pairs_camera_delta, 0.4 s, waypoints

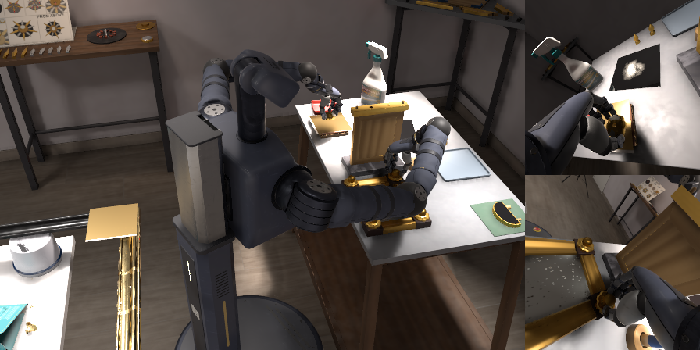R 448 -15 1799, 2 80 60, -80 -35 49, 24, tips 15 27 124, 21 66 125, 4 66 125, -12 67 121, -28 69 109. L 252 -228 2011, 2 80 60, -83 35 -43, 40, tips 15 -20 124, 21 -74 125, 4 -75 125, -12 -69 122, -28 -71 109. Base. Camera 1887, -2 -80 -60

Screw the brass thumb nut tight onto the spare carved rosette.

R: position x=+0 y=+0 z=+0 rotation rx=-0.2 ry=-10.2 rz=-7.5 grip=-19 thumb thumb_x=+0 thumb_y=+6 thumb_z=-2 index index_x=+0 index_y=-4 index_z=-1 middle middle_x=+0 middle_y=-3 middle_z=-1 ring ring_x=+0 ring_y=-8 ring_z=+0 little little_x=+0 little_y=-8 little_z=+0 | L: position x=-1 y=+0 z=+0 rotation rx=+0.0 ry=+0.0 rz=+0.0 grip=-15 thumb thumb_x=+1 thumb_y=-14 thumb_z=-3 index index_x=+0 index_y=+9 index_z=-2 middle middle_x=+0 middle_y=+5 middle_z=-1 ring ring_x=+0 ring_y=-1 ring_z=+0 little little_x=+0 little_y=+0 little_z=+0 | base forward=+0 left=+0 turn_left=+0.0
